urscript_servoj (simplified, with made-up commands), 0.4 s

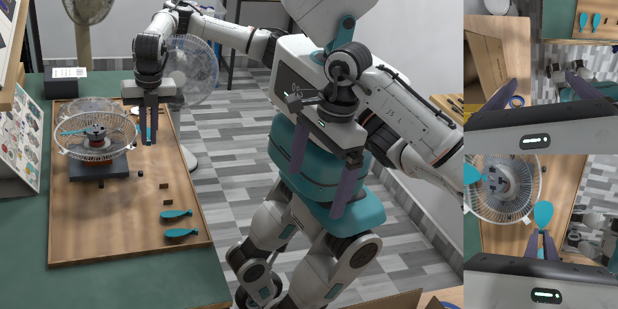R joints 100 43 -89 102 -81 96 -20, 454 -189 156, 0 0 -100, -99 17 0, 13. L joints 137 67 -93 123 129 -112 64, 281 279 307, 0 0 -100, 0 -100 0, 128. Torso joints 335. Base. Camera 788 803 865, -42 -70 -58, -89 45 10
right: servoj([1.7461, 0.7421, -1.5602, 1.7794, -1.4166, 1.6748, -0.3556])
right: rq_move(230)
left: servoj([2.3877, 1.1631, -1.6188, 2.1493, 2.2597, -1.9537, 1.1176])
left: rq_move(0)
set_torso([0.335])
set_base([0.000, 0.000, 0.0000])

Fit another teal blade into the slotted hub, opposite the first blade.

right: servoj([1.8074, 0.7823, -1.6005, 1.5928, -1.4051, 1.7082, 0.1853])
right: rq_move(255)
set_base([0.000, 0.000, -0.0001])
